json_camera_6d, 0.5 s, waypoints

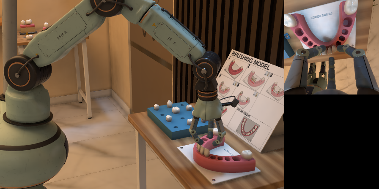R 215 145 1155, 9 91 40, -33 41 -85, 35, tips 0 -26 146, 22 12 146, -22 13 146. Base. Camera 658, -2 -93 -36
{"arm": {"position": [0.215, 0.145, 1.155], "rotation": [0.940, 0.050, -0.336, -0.326, 0.410, -0.852], "gripper": 0.035, "thumb": [0.000, -0.026, 0.146], "index": [0.022, 0.012, 0.146], "middle": [-0.022, 0.013, 0.146]}, "base": [0.000, 0.000, 0.000]}

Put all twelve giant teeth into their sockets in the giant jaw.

{"arm": {"position": [0.230, 0.087, 1.261], "rotation": [0.729, -0.428, -0.534, -0.337, 0.454, -0.825], "gripper": 0.036, "thumb": [0.000, -0.026, 0.146], "index": [0.022, 0.013, 0.146], "middle": [-0.022, 0.013, 0.146]}, "base": [0.000, 0.000, 0.000]}
